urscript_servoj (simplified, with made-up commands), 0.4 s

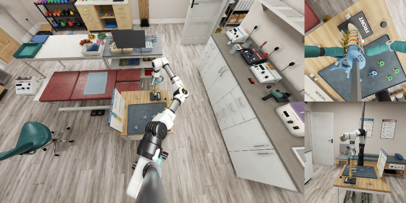R joints -49 67 70 71 -110 102 -5, 221 -778 1088, 0 1 -100, -80 59 0, 43, tips 0 -29 167, 24 14 167, -24 13 167. Torso joints 524. Base. Head -69 61. Camera -6 -76 2030, 17 -44 -88, -94 -35 0
servoj([-0.8570, 1.1643, 1.2175, 1.2437, -1.9248, 1.7748, -0.0849])
rq_move(192)
set_thumb([0.000, -0.029, 0.167])
set_index([0.024, 0.014, 0.167])
set_middle([-0.024, 0.013, 0.167])
set_torso([0.524])
set_base([0.000, 0.000, 0.0000])
set_head([-1.2083, 1.0722])

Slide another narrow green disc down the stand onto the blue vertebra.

servoj([-0.8628, 1.1681, 1.2473, 1.2526, -1.9288, 1.8014, -0.0824])
rq_move(187)
set_thumb([0.000, -0.030, 0.167])
set_index([0.025, 0.015, 0.167])
set_middle([-0.026, 0.015, 0.167])
set_base([0.000, 0.000, -0.0001])
